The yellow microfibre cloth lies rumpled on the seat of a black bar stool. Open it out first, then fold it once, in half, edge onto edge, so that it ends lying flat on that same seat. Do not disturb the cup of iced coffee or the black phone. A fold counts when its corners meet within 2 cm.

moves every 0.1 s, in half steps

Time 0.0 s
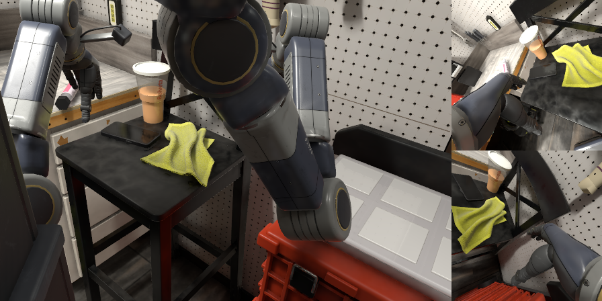C531 R525580429500600500487500599096t515488623i521606624m504606625r487607622l472604602e538584351 L433581423500600500513500401096t515512623i521394624m504394625r487393622l472396602e433584342

R498498498 L498498498
R498492498 L498494498
R500480498e500482500 L500480498e500482500
R500464498e498464498 L500464498e500464500
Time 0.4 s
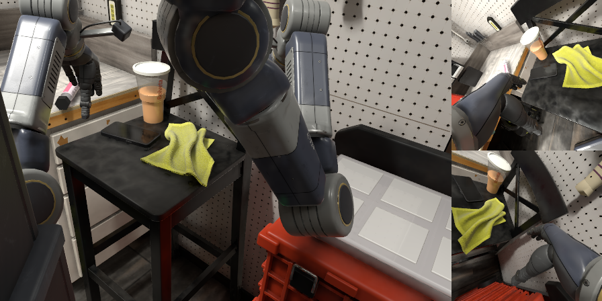C531 R526577429500600500487500599096t515488623i521606624m504606625r487607622l472604602e538582351 L433577423500600500513500401096t515512623i521394624m504394625r487393622l472396602e433582343

R497452496e502454502 L497452496e502454502
R497448496e507454505 L497450496e505454503
R498452498e505456503 L498452498e503456504
R498464498e495462497 L500464498e498462498
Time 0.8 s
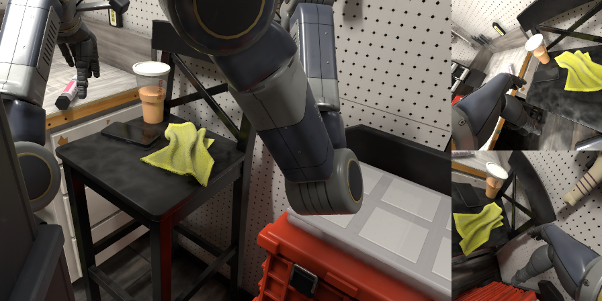C531 R525566429500600500487500599096t515488623i521606624m504606625r487607622l472604602e539572352 L433567423500600500513500401096t515512623i521394624m504394625r487393622l472396602e434572343

R498480498e489476493 L500480498e493474493
hold
hold
R500498498
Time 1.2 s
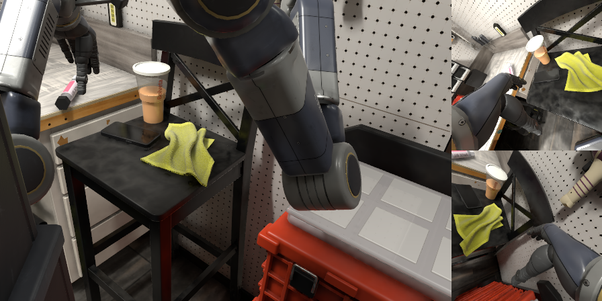C531 R525565429500600500487500599096t515488623i521606624m504606625r487607622l472604602e537569351 L433566423500600500513500401096t515512623i521394624m504394625r487393622l472396602e432569342

hold
L498498498t500499500i500501500m500501500r500501500
L500502498500502500500t500497501i500502501r500503500l500502501
L504508501500508500500t500488503i500506502m500504500r500506500l500504502
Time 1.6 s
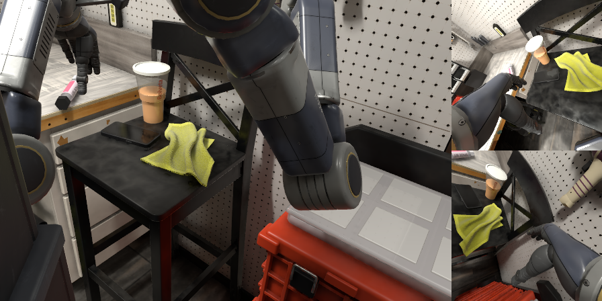C531 R525565429500600500487500599096t515488623i521606624m504606625r487607622l472604602e537569351 L433566423500600500511500401096t515510624i521396625m504395625r488395622l472397603e432569343

L511520507500516500500t500495501i500503501m500501500
L518530512502524500500t500491502i500506502m500501501r500505500l500504502
L524538515502530500500t500500499i500502500m500504500l500499500
L527544516500534498500t500500499i500500499r500503500l500499500
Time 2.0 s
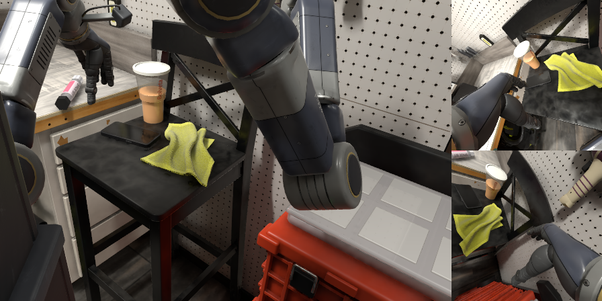C531 R525565429500600500487500599096t515488623i521606624m504606625r487607622l472604602e537569351 L438574426499600500491500400086t515502625i521403627m504398626r488401622l472399604e429571342

L529548516500536498500t500500499r500503500l500499500
L529548518500536500500i500498499m500505500r500503500l500502501
L529546518502536500500t500497500i500502498m500505500r500503500l500503502
L531546518502536500500t500497500i500502498m500505500r500503500
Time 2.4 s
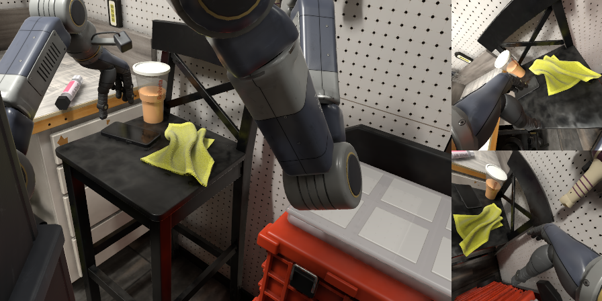C531 R525565429500600500487500599096t515488623i521606624m504606625r487607622l472604602e537569351 L445584431500600500464500407081t515501625i521406627m504404625r488405622l472401605e425573342

L531546518502536500500t500496500i500491498m500505500r500504500l501503501
L529546518500536498500t500489500i500497500m500504500l501504502e500496514
L529546518500536498500t500497500i500502499m500504500r500503500l500503501e505494518
L531546518502536500500t500498500i500509500m500503500r500503500l500503501e503494520
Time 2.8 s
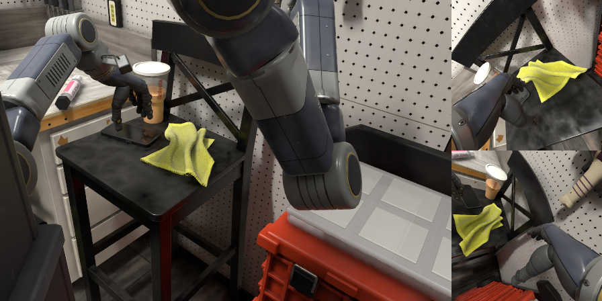C531 R525565429500600500487500599096t515488623i521606624m504606625r487607622l472604602e537569351 L452595435500600500440499420071t515494625i521406627m504409625r488408621l473407608e424573345

L529546518502538500500t500501500i500505498m500504500r500504500l500503501
L529546518502538498500t500498500i500500499m500501500r500502500l500502501
L529546518502536498500t500487500i500501501m500504500r500502500l500502501
L529546518500536500500t500497500i500504500m500504500r500504500l500504501
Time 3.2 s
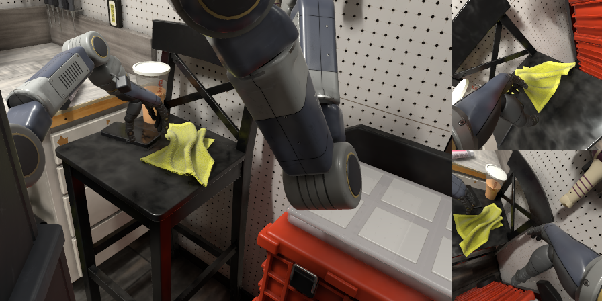C531 R525565429500600500487500599096t515488623i521606624m504606625r487607622l472604602e537569351 L459606440500600500419500441063t515489625i521408626m504412625r488411621l473409609e424571352

L529542518500534500500t500497500i500508500m500505500r500505500l500506501
L526540514502530500500t500501500i500508499m500505500r500505500
L518530512502524500500t500497500i500504500m500505500r500505500l500504500
L511520507502516500500i500504500m500504500r500504500l500503500
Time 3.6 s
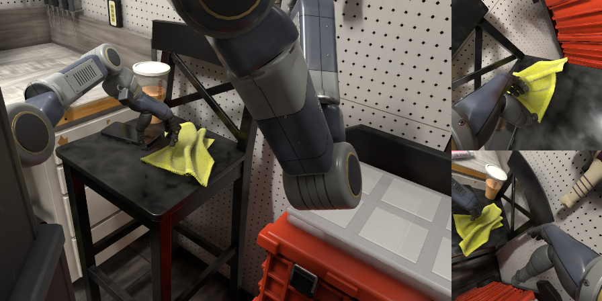C531 R525565429500600500487500599096t515488623i521606624m504606625r487607622l472604602e537569351 L464614443500600500409500459055t515487625i521417626m504419625r488418621l473416610e425567360

L507508503502508498500i500502500m500501500r500503500
L502502498500504498500t501486498i500509499m500504499
Lt500497500i500502500m500502500
L498498498t500488498i500507499m500505499
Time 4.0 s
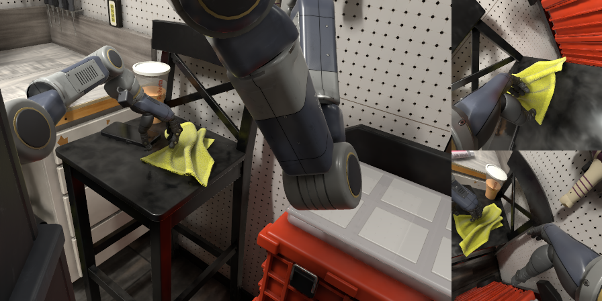C531 R525565429500600500487500599096t515488623i521606624m504606625r487607622l472604602e537569351 L465615444500600500408500462042t516479624i521422625m504422625r488420621l473418610e425566361

Lt499507500i500498500m500499500
L500504500
L504514499500502500500
L508524501500504500500
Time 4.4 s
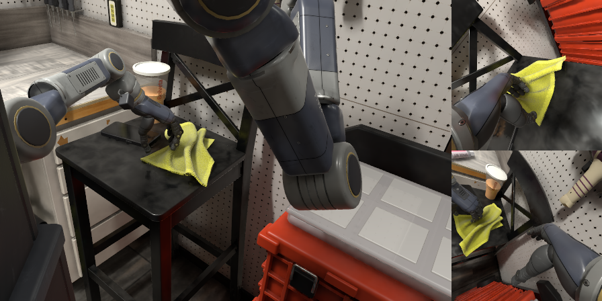C531 R525565429500600500487500599096t515488623i521606624m504606625r487607622l472604602e537569351 L466617444500600500407500463049t515485624i521421625m504421625r488420621l473418610e425566362

L511530505500506500500
L511530505500506500500
L508526503502504500500
L504516499m500499501
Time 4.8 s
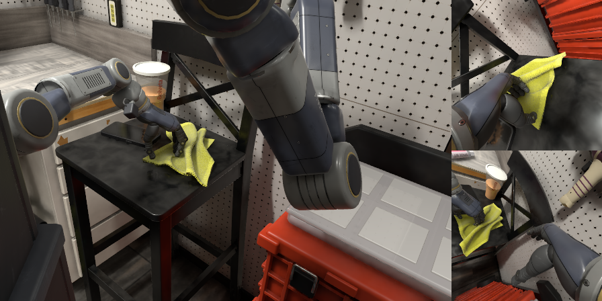C531 R525565429500600500487500599096t515488623i521606624m504606625r487607622l472604602e537569351 L468622445501600501406501466048t515486624i521422625m504424623r488420621l473418610e425564365

L499512496
Lt500500501i501498501
Lm499495503
Lm499494503
Lm499493503
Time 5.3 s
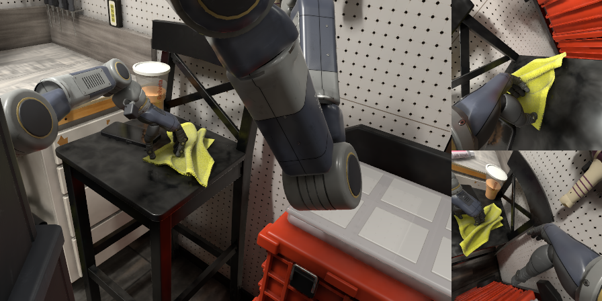C531 R525565429500600500487500599096t515488623i521606624m504606625r487607622l472604602e537569351 L468622446501600501406502466049t515486625i521421626m504424625r488420621l473418610e425564365

Lt501499500i500498500m499492502
R496502499 L499508492t501501500i500497500m499490502r500498500l500499500
R494508499 L502502488t501500500i500498500r499500500l500500499
R488520500 L509500477t500504500i500495500m499487502r500497500l500497500
R482530499 L515500464498500502500t500502500i500498500m500491502r500499500l500499500e510510470
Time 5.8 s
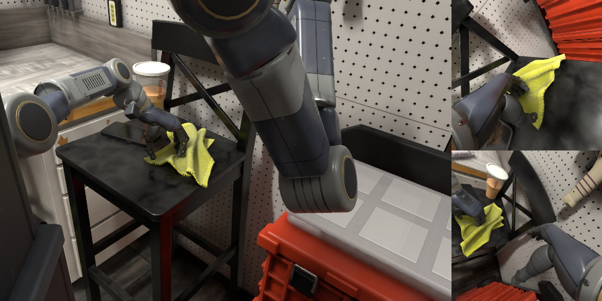C531 R524568429500600500487500599096t515488623i521606624m504606625r487607622l472604602e535570350 L469622444501600501406501466054t515487625i521418626m503417626r487419621l473417609e425565363

R477540497 L519502451498498502500t500504500i500495500m501489501r500496500l500497500
R473548496 L518504445498496500500m501493500l500498500
R467556499 L506504445498494500500t500504499i499495499m501493499r500495500
R465560499 L492504445498494502500t500504499i499496499m501495499r500496500l500496500
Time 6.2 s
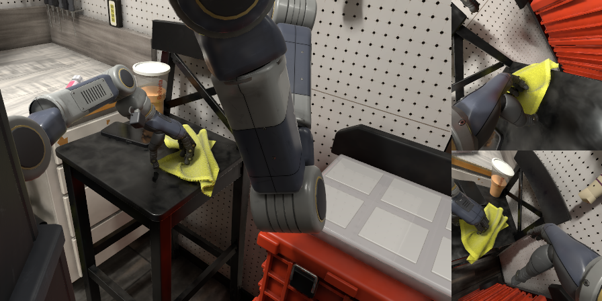C531 R519578429500600500487500599096t515488623i521606624m504606625r487607622l472604602e524576345 L473622434501600501407501463066t515491625i521412625m503407626r487415621l472413609e425570353

R465564499 L476504447498494502500t500504500i499496500r500496500l501498500
R465562499 L463502451498494500500t500503500i500497500m502500500r500497500
R465560499 L454502460t500504500i500497500m502501500r500497500l500497499
R467556499 L450502475t500504500r500496500l500496498
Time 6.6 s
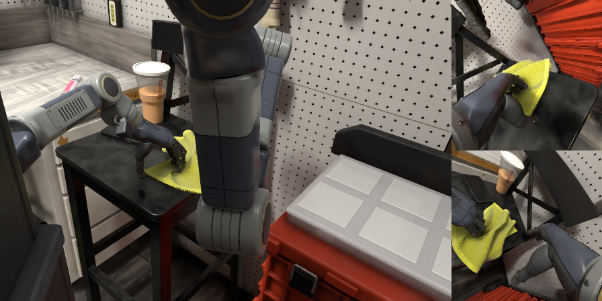C531 R511592429500600500487500599096t515488623i521606624m504606625r487607622l472604602e505581340 L466622424501600501409501459074t515495624i521407625m504404625r487411621l473411609e418576343

R471550498 L443502494498508502500t500504500i500498500l499495498
R476544499 L434502507498516502500m500502500
R482534499 L439500511498520500500t500503500i500498500m499500500r500497500l499495498
R488522498e469496492 L453500511500518500500m499500500
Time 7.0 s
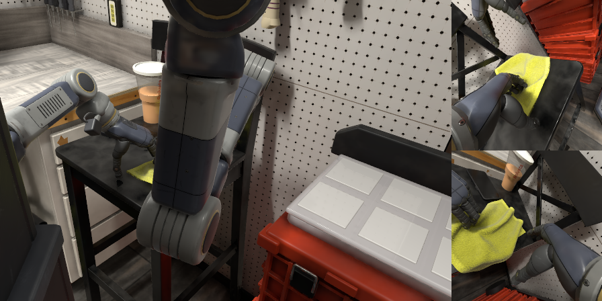C531 R506602429500600500487500599096t515488623i521606624m504606625r487607622l472604602e488581338 L454622425501600500405501468080t515499624i521404625m505404625r487407622l473409608e415577345

R493512497e489498495 L471500506500510502500
L488500502500504502500m500501500
R500498498 Li500502500
Li500502501m500502501
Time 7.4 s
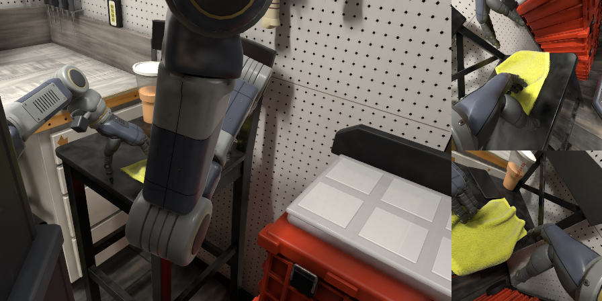C531 R505604429500600500487500599096t515488623i521606624m504606625r487607622l472604602e486581337 L450622426500600501404501473082t515501624i521403625m504404625r487406622l473407608e415576347

Li500503501m500503501
hold
Li500503500
R500498498
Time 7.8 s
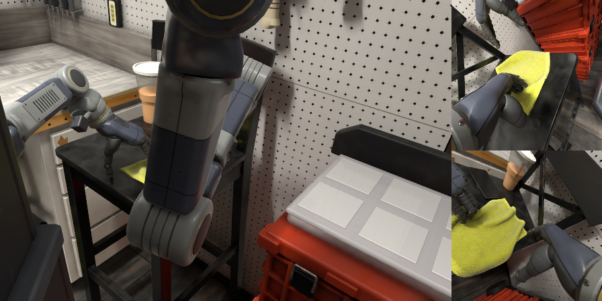C531 R505604429500600500487500599096t515488623i521606624m504606625r487607622l472604602e486581337 L450622426500600501404501473081t515501624i521405625m504405626r487406622l473407608e415576347

Li500503500m499502500
hold
Li500502501
Lm500501500
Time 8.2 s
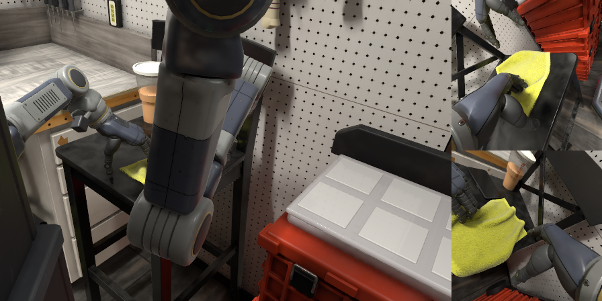C531 R505604429500600500487500599096t515488623i521606624m504606625r487607622l472604602e486581337 L450622426500600501404500473079t515501624i521406625m503406625r487406622l472407608e415576347

hold
L498494498
L498480498e510496503
L494470499m501500500
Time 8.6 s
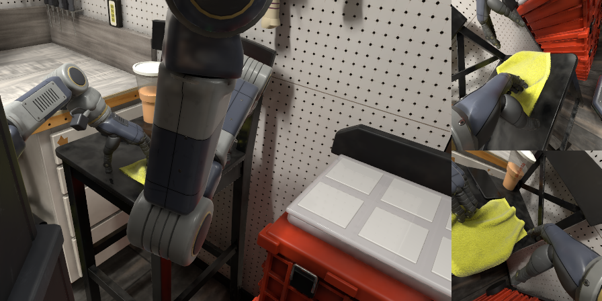C531 R505604429500600500487500599096t515488623i521606624m504606625r487607622l472604602e486581337 L450620426500600501404500473079t515501624i521407626m504407626r487406622l472406608e415576347

L486474498i500499499m500499499
L473484496m500499500
L459494494
L457504494i500499500
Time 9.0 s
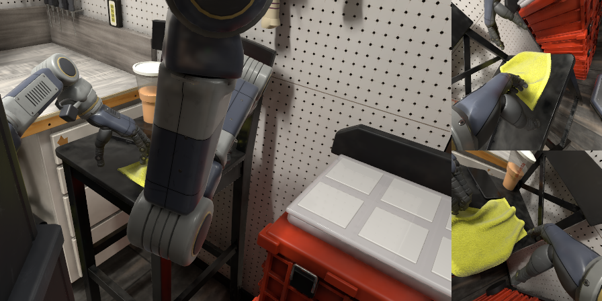C531 R505604429500600500487500599096t515488623i521606624m504606625r487607622l472604602e486581337 L444617426500600501404500473080t515501624i521406625m504406625r487405622l472406608e414576346

L473516496
L490526497
R500498498 L496528499
L498522498
